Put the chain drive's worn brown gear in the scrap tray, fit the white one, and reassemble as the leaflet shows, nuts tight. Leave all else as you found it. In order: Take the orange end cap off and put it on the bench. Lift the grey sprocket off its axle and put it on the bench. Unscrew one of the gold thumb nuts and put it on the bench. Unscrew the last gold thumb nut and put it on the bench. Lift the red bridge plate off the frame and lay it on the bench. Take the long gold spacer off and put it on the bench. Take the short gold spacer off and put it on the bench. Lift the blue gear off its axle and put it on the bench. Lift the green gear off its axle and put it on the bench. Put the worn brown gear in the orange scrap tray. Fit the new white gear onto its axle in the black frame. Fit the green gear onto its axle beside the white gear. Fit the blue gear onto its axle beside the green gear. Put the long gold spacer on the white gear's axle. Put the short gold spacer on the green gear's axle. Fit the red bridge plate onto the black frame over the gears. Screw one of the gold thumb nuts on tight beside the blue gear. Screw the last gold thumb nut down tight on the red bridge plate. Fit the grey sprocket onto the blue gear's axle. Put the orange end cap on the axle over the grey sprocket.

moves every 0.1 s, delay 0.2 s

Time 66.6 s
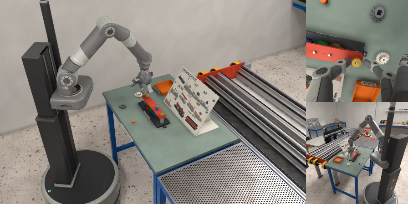C537 R488812689500600500449500586035t500470675i530623659m500528678r470625657e438668647

R501499500500557500500
R500500500500557500500
R500500500500557500500
R500500500500557500500e490499521
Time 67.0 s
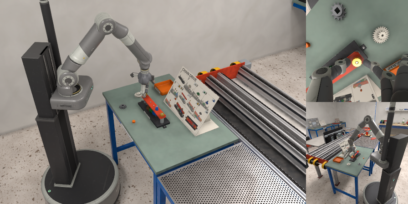C537 R489812689500600500535500594035t500470675i530623659m500528678r470625657e435667654

R500500499500557500500
R500500500500557500500
R500500499500557500500
R500500499500557500500
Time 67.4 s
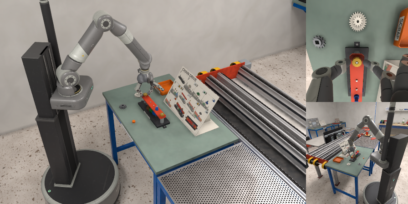C537 R489812689500600500595500532035t500470675i530623659m500528678r470625657e431667663

R499500500500557500500
R499500500500557500500
R499500500500557500500
R500500500499557500500
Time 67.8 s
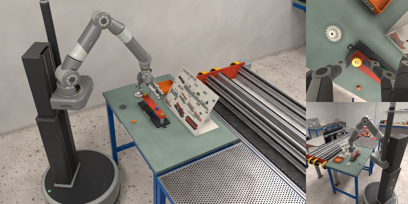C537 R489812689500600500585501447035t500470675i530623659m500528678r470625657e427668671

R500500500499557500500
R499500500500557500500
R499500499500557499500
R500500499499557500500
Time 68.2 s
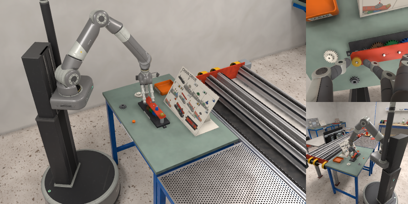C537 R488812689499600500512500401035t500470675i530623659m500528678r470625657e422670681

R500500501500557500500
R500501501500557500500
R499500500499557500500
R500500500499557500500t500504500i500502498m500495500
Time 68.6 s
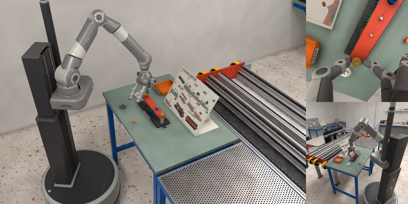C537 R488812689500600501431500428035t500470675i530623659m500528678r470625657e417674690

R500500500500557500500
R500500500500549500500m500495500
R500500500500527500500t500504501m500495500
R500500500500508500500t500499500m500495500
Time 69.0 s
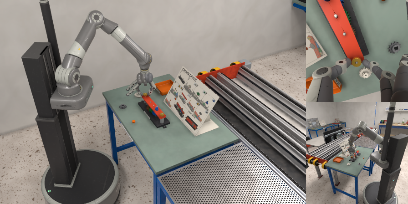C537 R488812689500600500400500508030t500472675i530622659m500525678r470625657e411682702

Rt500503499i500502498m500495498r500499501
Rt500508497i500499501m500487495r500494505
Rt500514495i500495504m500480491r500493506
Rt500514495i500492506m500480491r500492506
